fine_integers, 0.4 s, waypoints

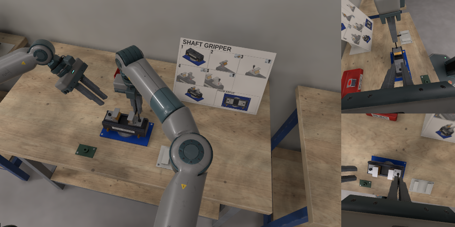R 642 166 189, 0 0 -100, 35 -94 0, 5. L 600 306 203, 18 -61 -77, -96 -29 0, 20. Base. Camera 249 -193 941, 49 27 -83, 51 -86 3
64236,16581,18901,30883,5579,-2,522,59951,30556,20274,21112,-15738,7533,1954,0,0,0

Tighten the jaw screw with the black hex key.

64205,16487,18885,30732,-6339,-10,0,59945,30570,20271,21109,-15736,7539,1954,2,6,1
